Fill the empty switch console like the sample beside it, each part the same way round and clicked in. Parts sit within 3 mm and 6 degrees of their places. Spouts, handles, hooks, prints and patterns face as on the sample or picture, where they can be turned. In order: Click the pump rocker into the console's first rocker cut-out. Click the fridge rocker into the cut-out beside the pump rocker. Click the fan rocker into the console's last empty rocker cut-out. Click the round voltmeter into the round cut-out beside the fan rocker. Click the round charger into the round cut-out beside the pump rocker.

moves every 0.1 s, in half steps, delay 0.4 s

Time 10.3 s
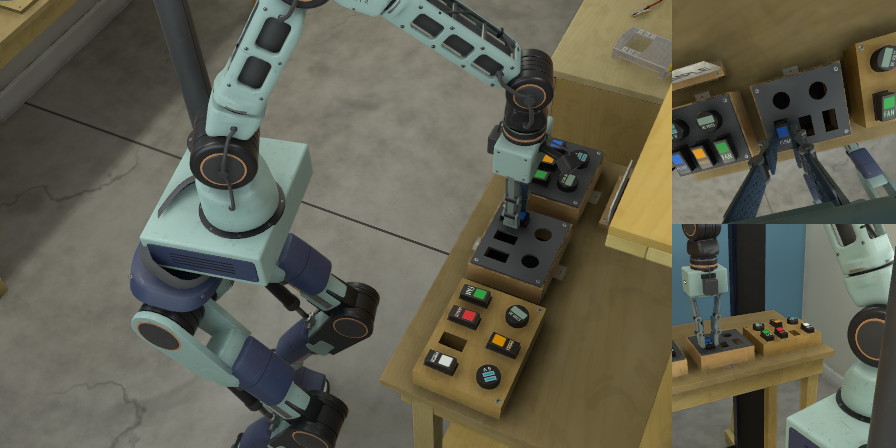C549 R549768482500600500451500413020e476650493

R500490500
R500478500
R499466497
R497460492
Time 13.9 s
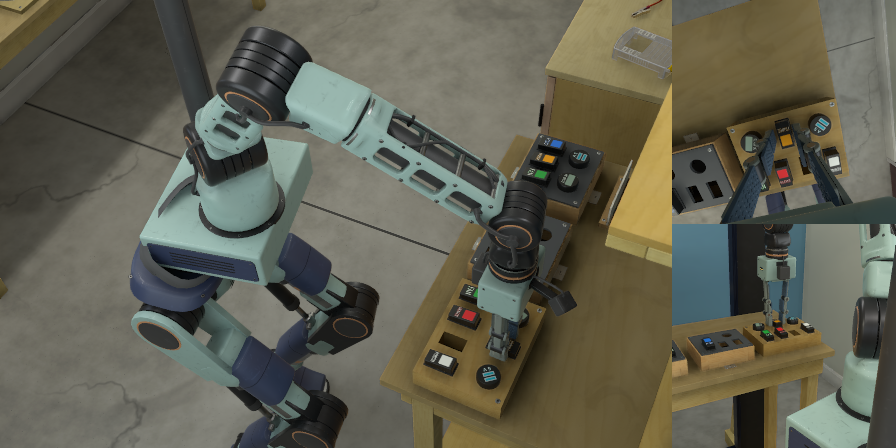C549 R537770422500600500451500413031e464658448

hold
hold
hold
hold
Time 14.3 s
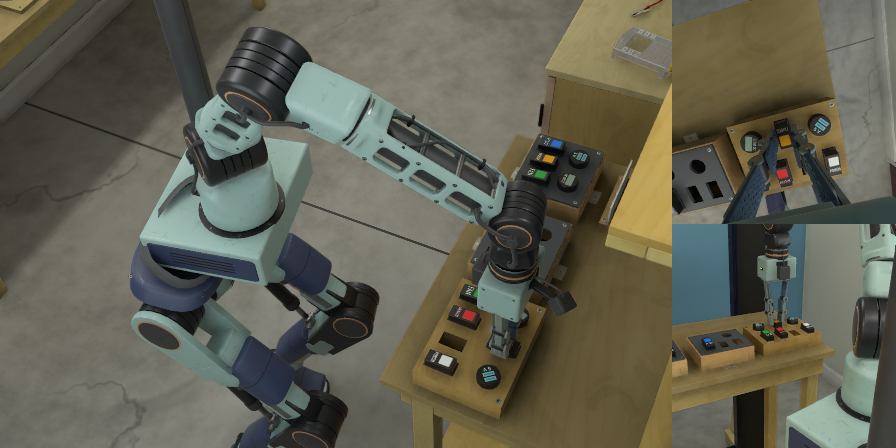C549 R537770422500600500451500413021e464658448

R500488500
R500474500
R500454500
R499440502500502500500
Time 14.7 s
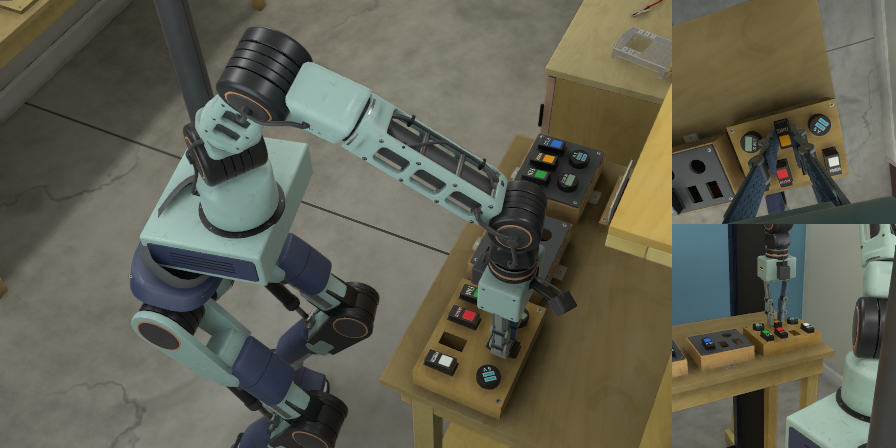C549 R537770422500600500451500413020e464658448

R502436507500510500500
R502444511502522501500
R504462523502542501500
R504484534499560502500
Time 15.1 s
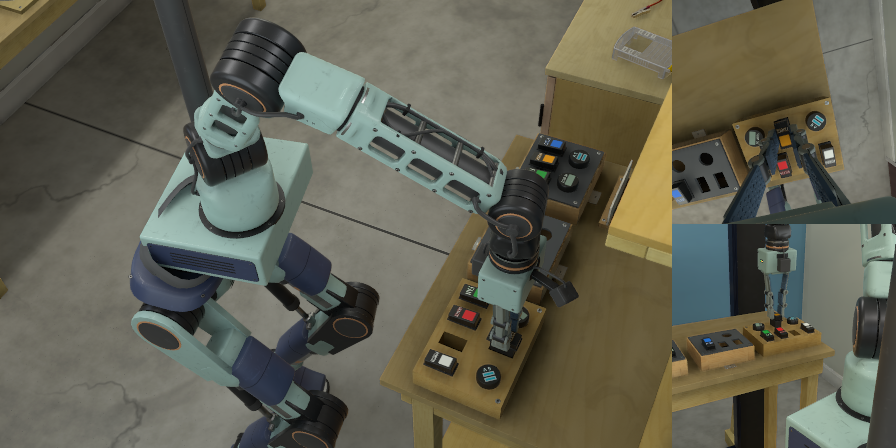C549 R537763422500600500451500413020e462656449

R508494546499578502500
R509498555500594500500
R508500557500600500500
R508500559500602500500
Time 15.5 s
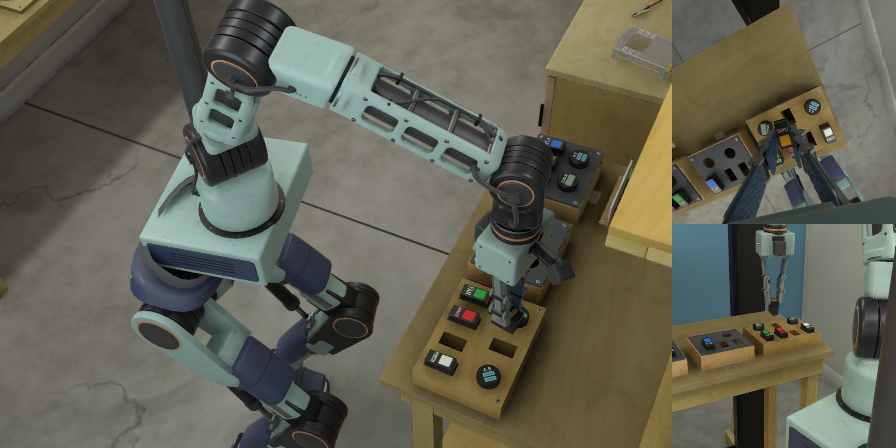C549 R537752426500600500432500426020e460652455

R508500557502602501500
R508500557502602501500
R510500557500604500500
R510500557500602500500
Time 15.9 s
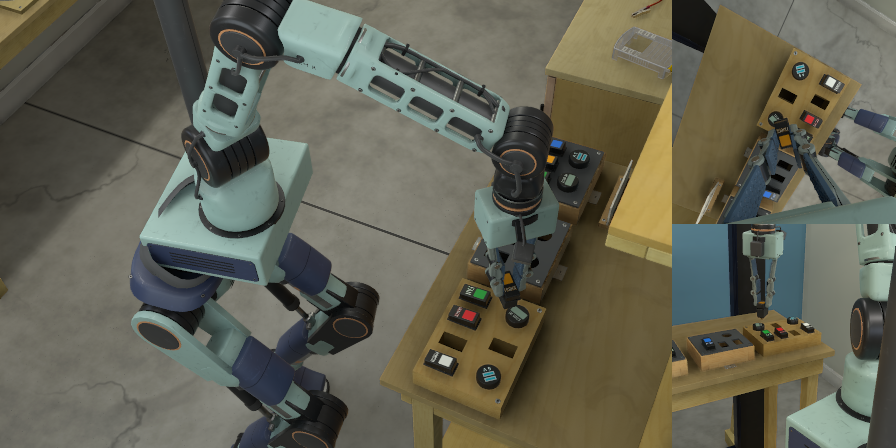C549 R539752437500600499401500487020e462649463

R508500559500602500500
R508500557500602500500
R508500559500604500500
R508502559503604499500
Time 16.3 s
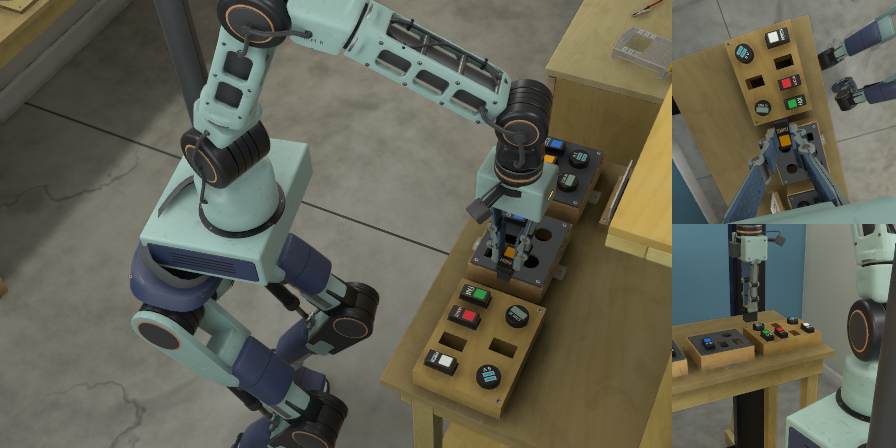C549 R541752450500600500419500559020e464647471

R510508553503596499500
R509514549500588500500
R507522539500570500500
R503524527500550500500
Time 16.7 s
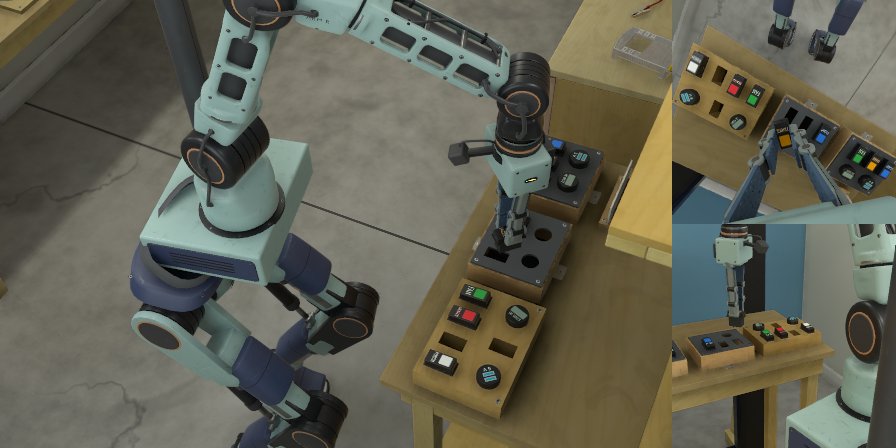C549 R543752462500600500482500598020e464646478

R501520515502530501500
R502512507502512501500
R501506503501504498500
hold
